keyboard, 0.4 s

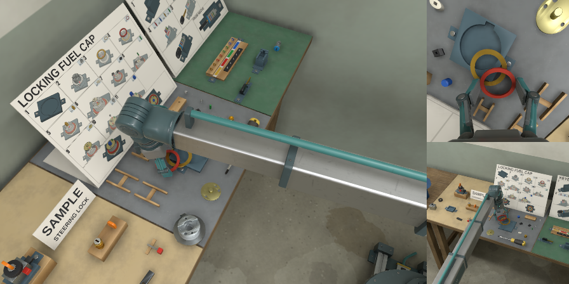R -121 807 512, 19 97 13, 7 12 -99, 69. Base. Camera 828, 1 81 58, 100 -1 0

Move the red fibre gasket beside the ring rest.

> a29 r4 s76 k5 e5 j8 x10
